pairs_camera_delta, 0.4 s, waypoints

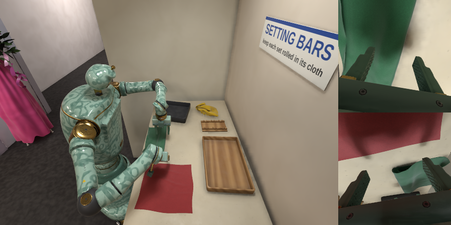R -55 255 932, 8 34 94, -100 -2 9, 90. L -42 129 1086, 4 82 57, 100 1 -9, 65. Base. Camera 786, -5 -82 -57

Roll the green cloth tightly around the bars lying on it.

R: position x=+0 y=+0 z=+0 | L: position x=-5 y=+25 z=+16 | base forward=+0 left=+0 turn_left=+0.0
